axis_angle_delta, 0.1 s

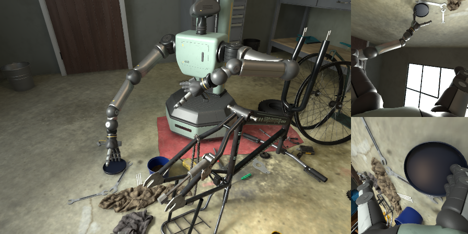R 749 -209 63, 46 32 -83, -69 -46 -56, 126, tips 0 -90 136, 23 88 138, 0 87 138, -23 87 138. L 514 127 501, 29 -79 -54, 93 37 -5, 126, tips 0 102 125, 23 -101 129, 0 -101 129, -23 -102 129. Camera 1340 685 1002, -70 -49 -53, -56 83 -2

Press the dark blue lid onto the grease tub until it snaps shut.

right position: -1.1 -1.5 -0.3; rotation: -0.79 0.61 0.06 0.3; thumb: 0.0 0.0 -0.1; index: 0.0 0.0 0.0; middle: 0.0 0.0 0.0; ring: 0.0 0.1 -0.1
left position: 0.0 0.0 0.0; thumb: 0.0 0.0 0.0; index: 0.0 -0.1 -0.1; middle: 0.0 -0.1 -0.1; ring: 0.0 0.1 0.1
